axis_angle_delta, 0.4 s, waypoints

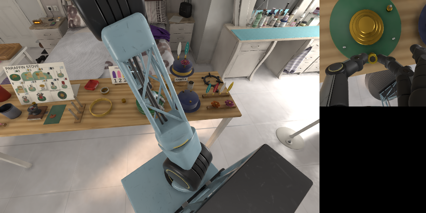R 538 -128 116, 21 -26 -94, -67 -74 5, 18, tips 0 -22 176, 30 95 176, 0 19 178, -30 95 176. Base. Camera 2 160 870, 50 -35 -79, -57 -82 0

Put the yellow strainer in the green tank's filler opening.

position: -0.1 0.0 -0.6; rotation: 0.45 -0.26 -0.86 0.1; gripper: 0.3; thumb: 0.0 1.1 -0.4; index: 0.0 0.0 0.0; middle: 0.0 -1.6 -0.6; ring: 0.0 0.0 0.0
